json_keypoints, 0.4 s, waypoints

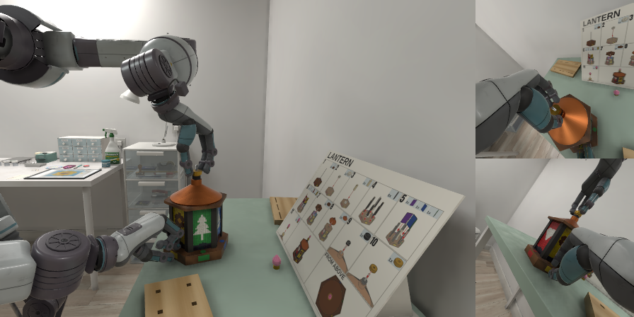R 542 -137 31, 47 48 -74, 52 53 67, 0, tips 21 44 153, 24 72 155, 9 54 93. L 599 -71 225, 2 -3 -100, -62 -78 1, 31, tips 22 -32 153, 34 -83 154, 9 -84 155. Base. Camera 657 -726 371, 7 98 -18, 100 -7 2
{"right": {"points": [485.3, -194.2, 119.8, 536.9, -142.2, 24.1, 547.2, -131.6, 37.6], "thumb": [21.2, 43.9, 153.3], "index": [24.1, 72.4, 154.6], "middle": [8.8, 54.4, 93.0]}, "left": {"points": [596.0, -67.9, 345.1, 582.6, -91.0, 225.3, 614.4, -50.9, 224.9], "thumb": [21.7, -32.0, 152.9], "index": [33.8, -83.4, 154.2], "middle": [8.6, -83.8, 154.6]}, "base": [0.0, 0.0, 0.000]}

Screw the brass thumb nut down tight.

{"right": {"points": [485.6, -194.4, 116.4, 536.7, -142.8, 20.3, 547.1, -132.2, 33.6], "index": [24.0, 68.0, 153.8], "middle": [8.9, 54.5, 93.1]}, "left": {"points": [595.9, -70.8, 343.0, 589.3, -95.6, 223.0, 605.1, -47.2, 222.9], "thumb": [21.7, -32.3, 152.8], "middle": [8.6, -83.8, 154.7]}, "base": [0.0, -0.2, 0.000]}
